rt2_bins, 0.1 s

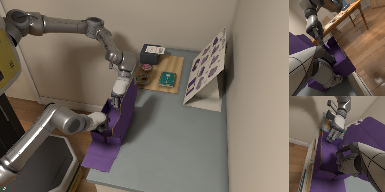R 595 -94 874, 6 10 -99, 46 88 11, 0, tips 27 86 102, 31 115 132, 6 44 70, -10 41 64. L 608 114 831, 2 -12 -99, 5 99 -12, 7, tips 16 -38 134, 25 -61 135, 7 -61 134, -11 -47 60. Base. Camera 930 -694 1689, -17 72 -68, 98 22 -1

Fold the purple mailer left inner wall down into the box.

0 119 115 131 133 125 120 255 128 128 128 128 128 128 128 128 128 128 128 128 128 127 131 131 129 127 254 128 128 128 128 128 128 128 128 128 128 128 128 128 128 128
